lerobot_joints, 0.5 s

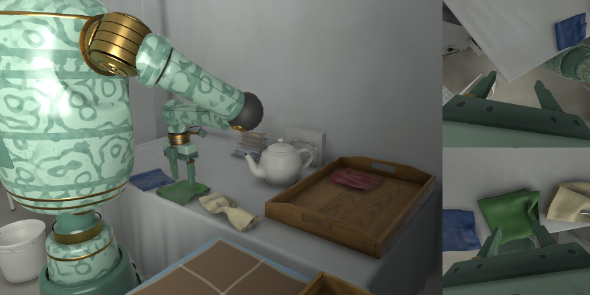R joints 62 24 -95 111 86 -104 121, 326 -64 55, 0 -3 -100, 4 -100 3, 65. L joints -11 123 1 122 129 -68 6, 369 391 284, 1 0 -100, -71 -71 0, 81. Torso joints 347. Base. Camera -332 -884 495, 68 66 -31, 69 -72 -5
{"right_j1.pos": 62.2, "right_j2.pos": 24.3, "right_j3.pos": -95.1, "right_j4.pos": 111.4, "right_j5.pos": 86.2, "right_j6.pos": -103.9, "right_j7.pos": 120.8, "right_grip.pos": 59, "left_j1.pos": -10.7, "left_j2.pos": 123.5, "left_j3.pos": 0.9, "left_j4.pos": 122.1, "left_j5.pos": 129.0, "left_j6.pos": -68.3, "left_j7.pos": 5.6, "left_grip.pos": 74, "t1.pos": 347.1, "forward.pos": 0.0, "left.pos": 0.0, "turn_left.pos": 0.0}

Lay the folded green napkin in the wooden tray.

{"right_j1.pos": 64.4, "right_j2.pos": 15.4, "right_j3.pos": -95.5, "right_j4.pos": 106.1, "right_j5.pos": 90.3, "right_j6.pos": -106.7, "right_j7.pos": 123.5, "right_grip.pos": 28, "left_j1.pos": -10.7, "left_j2.pos": 123.4, "left_j3.pos": 0.9, "left_j4.pos": 122.1, "left_j5.pos": 129.0, "left_j6.pos": -68.3, "left_j7.pos": 5.5, "left_grip.pos": 74, "t1.pos": 347.1, "forward.pos": 0.0, "left.pos": 0.0, "turn_left.pos": 0.0}
